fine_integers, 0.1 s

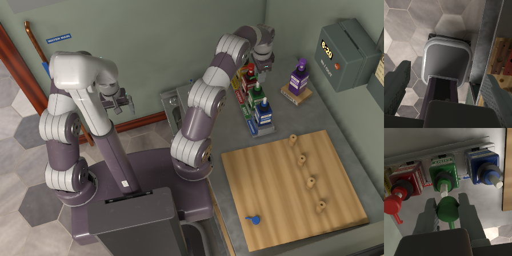R 431 -523 245, -1 0 -100, -100 -4 1, 28. L 411 47 217, 0 0 -100, 0 -100 0, 94. Base. Camera -564 -153 1511, 54 -4 -84, -19 -98 -8
43110,-52334,24548,22668,-21700,-121,2835,41143,4691,21723,-31396,0,35,9400,0,0,0

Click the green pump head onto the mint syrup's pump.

43693,-52103,24614,22996,-21459,7,1821,41107,4682,21742,-31396,0,20,9400,22,2,1
